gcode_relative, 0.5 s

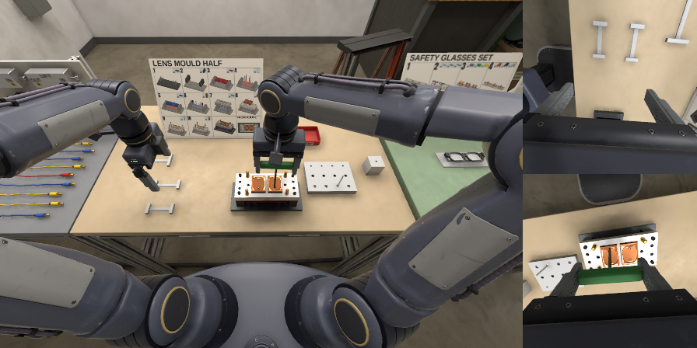R 368 -38 216, 0 0 -100, 5 100 0, 83. L 388 278 187, 0 0 -100, 100 0 0, 110. Base. Head 0 55. Camera 44 1 656, 57 0 -82, 0 -100 0

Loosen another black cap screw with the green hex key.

T1 G91 G1 X-0.4 Y-34.5 Z-0.2 A-0.1 B0.2 C-61.5 S70.0
